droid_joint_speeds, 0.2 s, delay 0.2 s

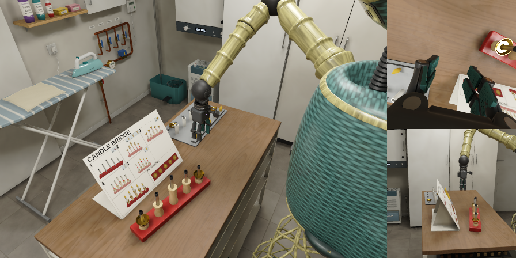R joints 122 33 38 119 -79 -50 74, 628 -154 178, 0 0 -100, 8 100 0, 62. Torso joints 804. Base. Camera 142 716 947, 42 -69 -60, -86 -51 -1

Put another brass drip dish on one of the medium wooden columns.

[0.00, 0.27, -0.11, -0.25, 0.05, -0.09, -0.42, 0.45, 0.000, 0.000, 0.000, 0.00]
